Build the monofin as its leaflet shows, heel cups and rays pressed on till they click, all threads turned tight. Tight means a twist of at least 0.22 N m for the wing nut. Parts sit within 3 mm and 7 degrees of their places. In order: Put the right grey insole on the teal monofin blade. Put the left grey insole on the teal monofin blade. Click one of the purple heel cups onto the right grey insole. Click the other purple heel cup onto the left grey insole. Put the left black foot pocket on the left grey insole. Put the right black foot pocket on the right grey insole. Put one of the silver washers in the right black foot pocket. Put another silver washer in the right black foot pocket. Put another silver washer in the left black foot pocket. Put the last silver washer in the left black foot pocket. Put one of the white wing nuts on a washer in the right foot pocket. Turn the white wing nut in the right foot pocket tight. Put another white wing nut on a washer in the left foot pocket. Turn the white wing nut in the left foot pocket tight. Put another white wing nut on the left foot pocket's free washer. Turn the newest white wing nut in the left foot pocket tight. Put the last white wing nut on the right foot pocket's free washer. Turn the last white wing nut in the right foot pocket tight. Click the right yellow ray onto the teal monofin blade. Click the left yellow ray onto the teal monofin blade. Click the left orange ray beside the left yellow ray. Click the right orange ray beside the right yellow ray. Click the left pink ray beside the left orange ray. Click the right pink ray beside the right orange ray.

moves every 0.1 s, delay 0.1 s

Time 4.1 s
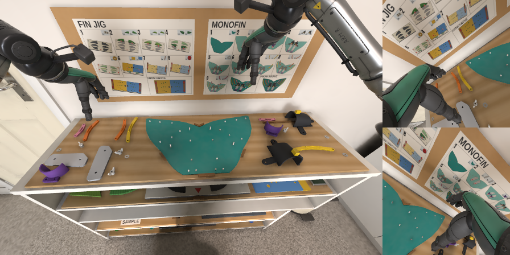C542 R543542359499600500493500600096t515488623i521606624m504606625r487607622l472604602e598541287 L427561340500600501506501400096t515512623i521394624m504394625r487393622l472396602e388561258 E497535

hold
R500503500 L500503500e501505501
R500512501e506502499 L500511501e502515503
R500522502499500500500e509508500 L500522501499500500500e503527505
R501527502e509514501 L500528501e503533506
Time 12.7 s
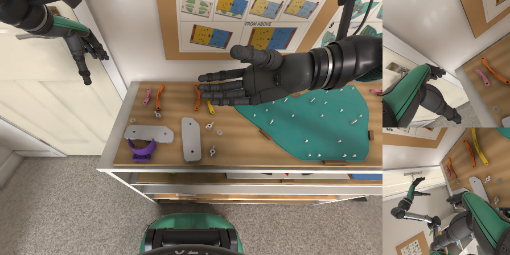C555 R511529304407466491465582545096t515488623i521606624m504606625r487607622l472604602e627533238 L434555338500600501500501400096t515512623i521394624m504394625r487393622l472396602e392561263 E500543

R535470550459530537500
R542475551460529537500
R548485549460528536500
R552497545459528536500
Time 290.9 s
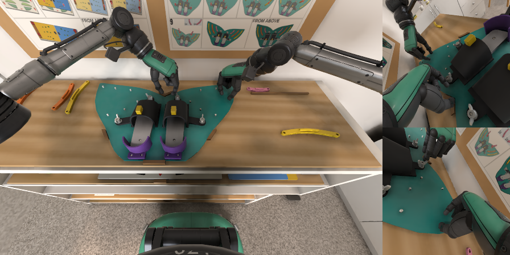C555 R530587346499600501430499571010t515529624i515564626m507544574r490540566l478539559e610539271 L480584347500600500402500518015t515477624i516437624m506457574r490460566l479461560e412545286 E500543

L514501494i498493501
L511501489i498491501
L507500486i498489501e491499496
Ri500501500 L503501483i498487502e488499494
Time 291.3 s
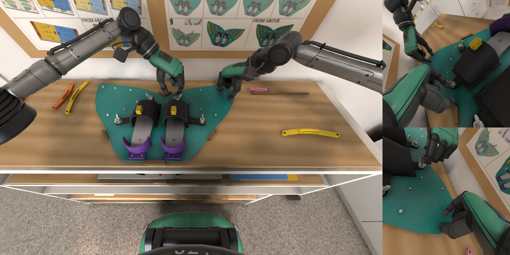C555 R530587346499600501430499571010t515528624i515563625m507544574r490540566l478539559e610539271 L484584345500600501402500517014t515477624i515438624m506457574r490460566l479461560e411545285 E500543

L498502481i499488502
L492503487i499490502
L488501493500500500500i501497500
L486501499i501502500
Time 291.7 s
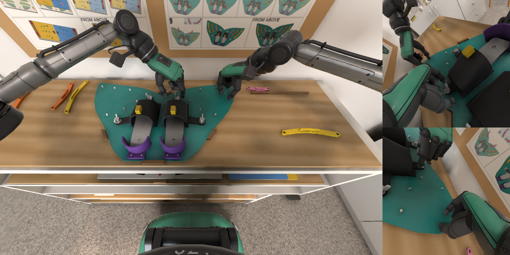C555 R530587346498600501430498571010t515529624i515565626m507544574r490540566l478539559e610539271 L483584339500600501402500518023t515477624i514420626m506456574r490460566l479461560e406545283 E500543

L485501504i501506499
L487500509i500510499
Ri499499499 L490500514i499513499
L495500518i499514499
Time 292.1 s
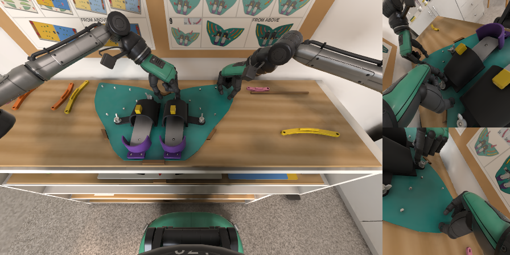C555 R530587346499600501430498571010t515529624i515565626m507544574r490540566l478539559e610539271 L478585340500600500402500519024t515477624i517419626m506456574r490460566l479461560e405545282 E500543

L501501521i497514498
Rt501500500 L509501519i496506499
Ri500501501 L513500512
L509500506i498499500
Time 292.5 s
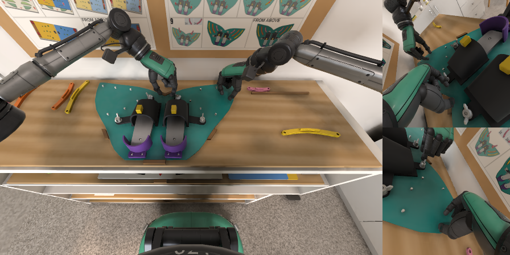C555 R530587346499600500430499571011t516527625i515564625m507544574r490540566l478539559e610539271 L479585345500600500402500518016t515477624i516436624m506457574r490460566l479461560e410545285 E500543

Rt499502500 Li498496500
Li498494501
Rt499502500 Li498492501
Rt499502500 Li498491502
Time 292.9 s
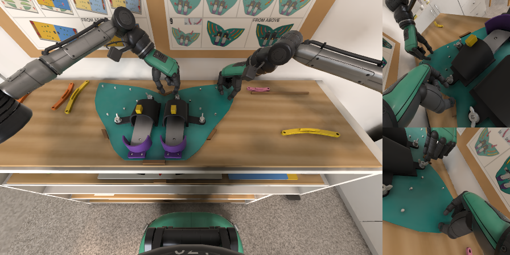C555 R530587346499600501430499571010t515529625i515564625m507544574r490540566l478539559e610539271 L480584346500600501402500518015t515477624i515436624m506457574r490460566l479461560e411545286 E500543

Li498491501
Li498491501
Li499491501
hold
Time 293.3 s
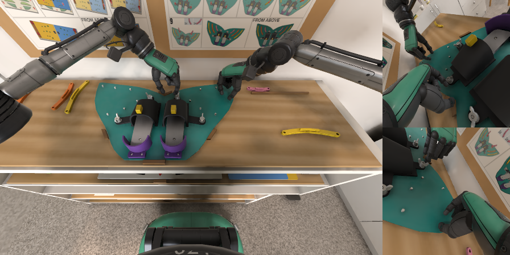C555 R530587346499600500430499571010t515529625i515564626m507544574r490540566l478539559e610539271 L480584347500600501402500518018t515477624i515432625m506456574r490460566l479461560e411545286 E500543

Li499492501
Rt499502499
hold
hold
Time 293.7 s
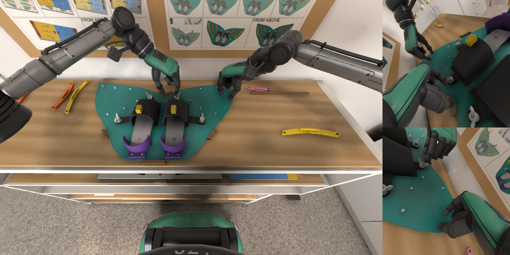C555 R530587346499600501430499571008t515531624i515564625m507544574r490540566l478539559e610539271 L480584347500600501402500518019t515477624i515429626m506456574r490460566l479461560e411545286 E500543

Rt500499500 L498500502
Ri499501500 L493498502t500498500i499499500
L494494502i500503500
L497489500499499500500t501493499i502512498m500500499r500500499l500499499
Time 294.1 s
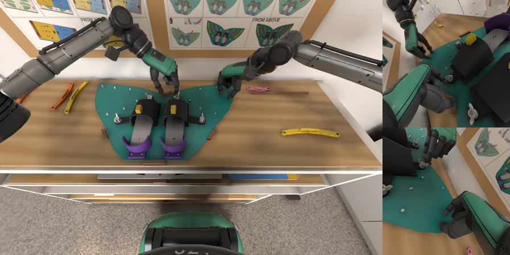C555 R530587346498600501430498571008t515530624i515564625m507544574r490540566l478539559e610539271 L478583347500600501402500518019t515476624i514427626m506457574r490460566l479461560e410544285 E500543

L504488498499483500500t501487497i502516496m500500497r500500497l500500497e487493493
Rt500499501 L510490495500462501500t500498500i500504500m500500501r500500501l500499500e473492484
Rt500498501 L514494492500450501500t500498500i500502500m500500501r500500501l501500500e469492481
L515498492500449499500t499506502i499494502m500500502l500500502e476492484
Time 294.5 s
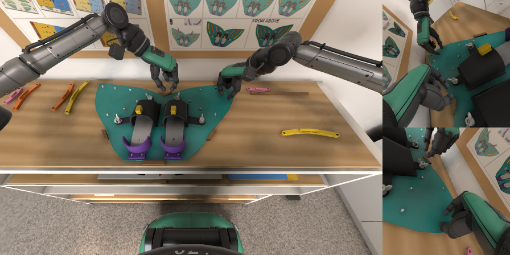C555 R530587346499600501430499571008t515531624i515564625m507544574r490540566l478539559e610539271 L481580345499600500403499475008t515469624i516437625m506457573r490460566l479461559e402542281 E500543

Ri499501500 L515500493500451499500t499503501i499498501e485493490
Rt501497500 L515499493501452499500e497504496
L513500493500451500500t500501500e506511503
L508499496500448500500
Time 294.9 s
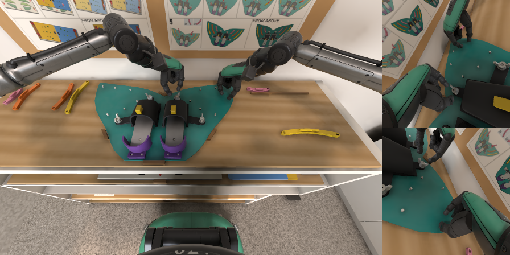C555 R530588346499600500430499571010t515529624i515564625m507544574r490540566l478539559e610539271 L486580342500600500441500420012t515472625i515434626m506457574r490460566l479461560e400542279 E500543

L503500499500446500500
Rt500498501 L500500501500445500500
L500502501497453501500
L500507502490472503500
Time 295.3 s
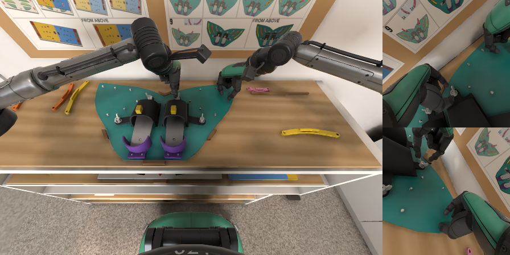C555 R530587346499600501430499571010t515529624i515564625m507544574r490540566l478539559e610539271 L487580342502600499509499400012t515472624i515434626m506457574r490460566l479461560e409544285 E500543

L500512502487490503500
Ri499500500 L500514501490498501500
Ri500499500 L500513500496500500500
L500509500
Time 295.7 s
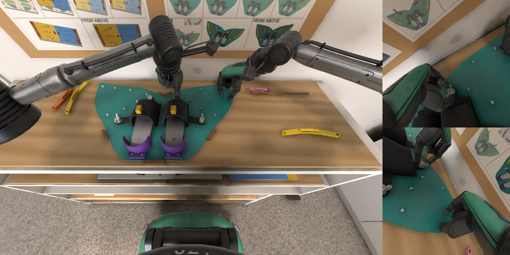C555 R530587346499600500430499571010t515529625i515564625m507544574r490540566l478539559e610539271 L487585342501599487518487403012t515472624i515434626m506457574r490460566l479461560e414545287 E500543

Lt500495500i501507500
L500501500
Lt500495500i501508499
Ri500501500 Lt500495500i500503499
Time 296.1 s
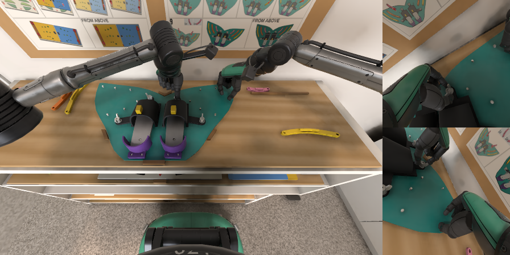C555 R530587346499600500430499571010t515529625i515564625m507544574r490540566l478539559e610539271 L487586342501599487518487403005t515468624i516439626m506457574r490460566l479461560e414546287 E500543

Lt500496500
Rt499498500 Lt500499500i500504499
Lt501493498i502511497m500500499r500500499l500500499
Lt501487495i503517494m500500497r500500497l501500497
L500500500500505500500t502484494i504520493
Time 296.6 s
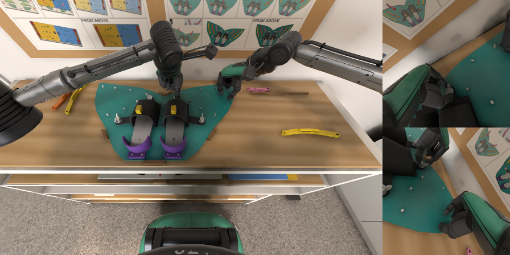C555 R530587346499600500430499571010t515529624i515564625m507544574r490540566l478539559e610539271 L487586342501599487518487403002t515466624i516440626m506457573r490460565l479461559e414546287 E500543

L500500500499517498500m500500497r500500497e488497495
L500500500499528496500t502484495i503520493m500500497r500500497l501500497
L501500499501534495500m500500497
Rt499499500 L501500498504535495500t500484494m500500497r500500497
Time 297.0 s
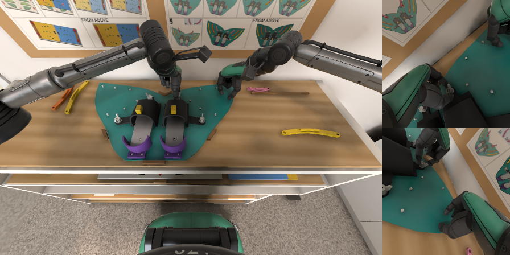C555 R530587346499600500430499571010t515529624i515564625m507544574r490540566l478539559e610539271 L487586343500599487485487402002t516466624i517441626m506456569r490460561l479461555e408545284 E500543

L501500498506535495500m500500497r500500497l500500498
L501500498506535496500
L500500498506534497500m500500497r500499498l500500498e487499490
L500500498505534498500
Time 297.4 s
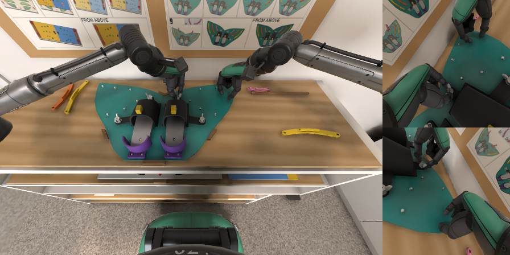C555 R530587346499600500430499571010t515529624i515564625m507544574r490540566l478539559e610539271 L487586342500600495440496420001t515465624i517441626m506456566r491460558l479461553e402547279 E500543

L500500499504535498500
L500500499503535499500t502485495m500499498r499499499l500499499
L500500499502535499500
L501500499501533500500
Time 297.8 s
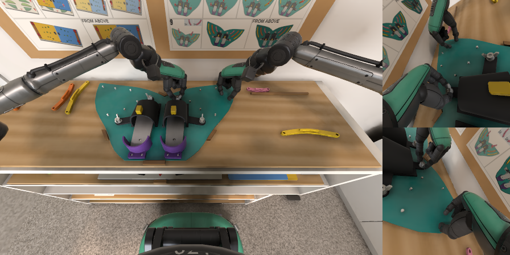C555 R530588346499600500430499571010t515529624i515564625m507544574r490540566l478539559e610539271 L487586342500600500409500458002t515465624i517440626m506455563r490459557l479460552e402548279 E500543

Ri499500501 L501500499500530500500r500499499l500499499
Rt499500501 L500500499500526500500
L500500499500523500500
Rt500501500 L500500499500521500500r500498499l500499499
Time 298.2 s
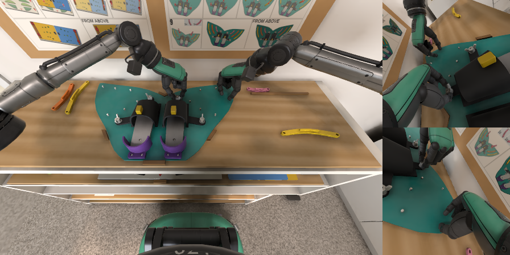C555 R530587346498600501430498571010t514529625i515563626m507544574r490540566l478539559e610539271 L487586342500600500400500494002t515465624i517441626m506455563r490458556l478459551e407549282 E500543

L500500499500520500500
Rt501500499 L500500499500517501500
Ri500502500 L500499499500510501500
Ri499502499
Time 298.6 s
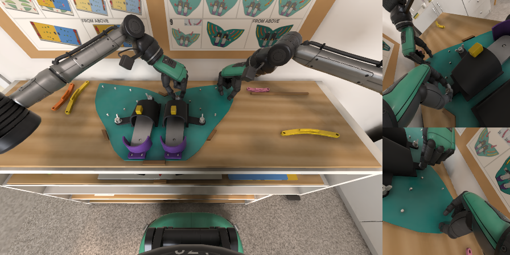C555 R530587346498600501430498571009t515529624i515563626m507544574r490540566l478539559e610539271 L487586342500600501401500517002t515465624i517441626m506455563r490457556l478458550e412549285 E500543

hold
hold
Ri499502500 L499500499499483501500t502490497i501512496e486497494
Rt500500501 L499500499499466501500t500498500i500502500
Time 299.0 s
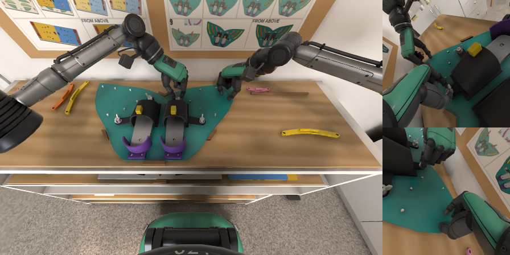C555 R530588346498600500430499571010t515529624i515564625m507544574r490540566l478539559e610539271 L487586342500600500401500510002t515466624i517441626m506455563r490457556l478458550e411548284 E500543

L499500499500458500500t500501500i500499500
L499500500500458500500t501502500i500499500
Ri500500501 L500499501499462500500t501502500i500498500
Ri500499500 L500497501499469500500t501503500i500498500
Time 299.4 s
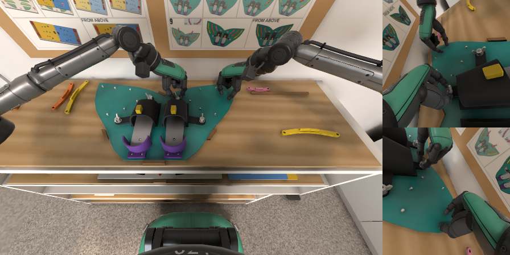C555 R530587346499600500430499571009t515530624i515566625m507544574r490540566l478539559e610539271 L487586342500600499411500455005t515467624i516439627m506455563r490457556l478458550e402547279 E500543

Rt499498500 L500492501500482500500t500505500i499493499m500500502r500502502l500501502
Ri500499500 L500488500t500504500i499495499m500503504r500501504l500501503
L500485500i499497499m500501507r500502507l501502506e499491501
L500486500500500500500m500500504l501501504
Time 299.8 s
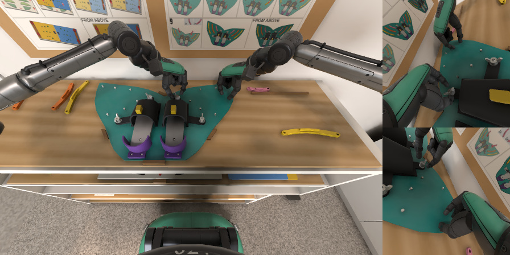C555 R530587346499600500430499571009t515530624i515564625m507544574r490540566l478539559e610539271 L487582342501600499419500441011t515472624i516433626m506457567r490458559l478460554e400545278 E500543

L500491500m500500503r500500504l500500502
L500497500m500500502r500500502l501501503
Lr500500502
Lm500500502l501501503
L500500500500501500500t500504500i499497500m500500502r500500502
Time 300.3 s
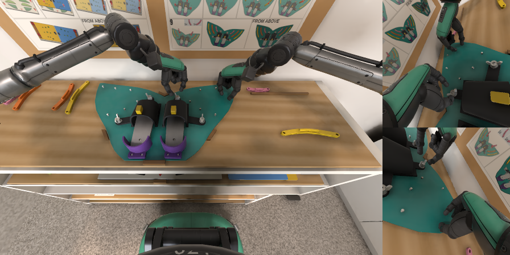C555 R530588346499600501430499571010t515529624i515564625m507544574r490540566l478539559e610539271 L487580342501600499419500441011t515472624i516434626m506457571r490459565l479461558e400544279 E500543

L500500500501507500500t500505500i499496500m500500502r500501501
R501503500 L500500499503514501500m500500502r500501501
L500500499502518501500i500498500m500499502
L500500500501519500500
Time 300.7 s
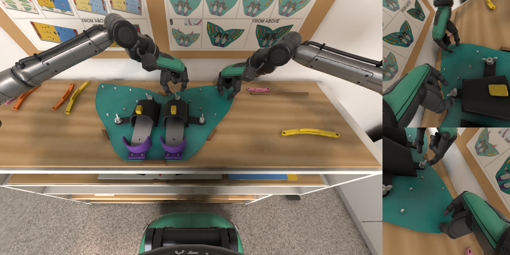C555 R530588346498600501430498571010t515529624i515564625m507544574r490540566l478539559e610539271 L487580342500600502411500455018t515477624i515430626m507457573r490460566l479461559e401545279 E500543

L500500501500519500500
Rt500499501 L500500500500519500500
L500500500500519500500
L499500500500519500500
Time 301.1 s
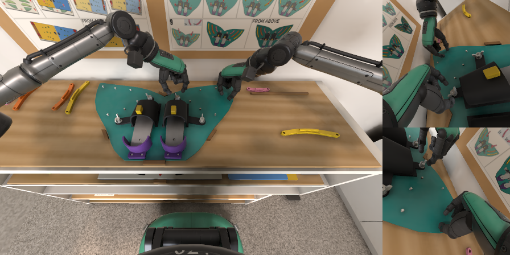C555 R530587346499600501430499571009t515530625i515564626m507544574r490540566l478539559e610539271 L487580342500600502402500481019t515477624i515429626m507456574r490460566l479461559e404546281 E500543

R500504500 L492501501500519501500
L484502501499518501500
Rt500498500 L476504501499518500500
L474506501500517500500e498498500
